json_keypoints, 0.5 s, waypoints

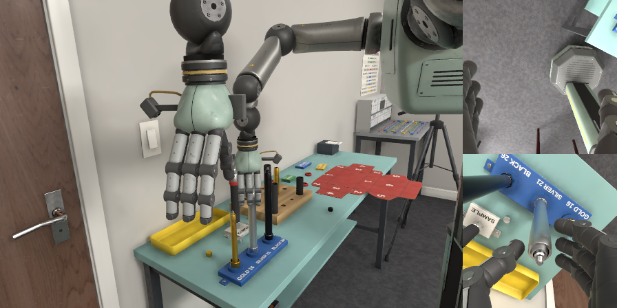R 474 0 171, 0 -1 -100, -32 95 -1, 34, tips 0 -26 145, 23 24 147, 0 25 146, -23 24 147. L 407 420 367, 0 0 -100, 0 -100 0, 126, tips 0 76 145, 23 -74 147, 0 -74 147, -23 -74 147. Base. Camera 241 795 524, 32 -91 -26, -95 -32 -4
{"right": {"points": [474.0, 1.2, 291.0, 482.9, -25.2, 171.2, 465.6, 25.5, 170.7], "thumb": [0.0, -26.4, 145.2], "index": [23.0, 24.1, 146.5], "middle": [0.0, 25.0, 146.4], "ring": [-23.0, 24.3, 146.7]}, "left": {"points": [406.2, 419.7, 486.9, 406.8, 347.0, 366.7, 406.7, 493.1, 367.0], "thumb": [0.0, 75.7, 144.9], "index": [23.0, -74.1, 146.5], "middle": [0.0, -74.1, 146.5], "ring": [-23.0, -74.1, 146.5]}, "base": [0.0, 0.0, 0.000]}

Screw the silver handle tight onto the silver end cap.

{"right": {"points": [466.4, 6.6, 291.5, 493.1, 1.7, 171.6, 440.2, 8.5, 171.4], "thumb": [0.0, -26.7, 145.1], "index": [23.0, 24.3, 146.5], "middle": [0.0, 24.5, 146.2], "ring": [-23.0, 24.8, 146.7]}, "left": {"points": [406.1, 419.7, 487.0, 406.7, 347.0, 366.8, 406.6, 493.1, 367.2]}, "base": [0.0, 0.1, 0.000]}
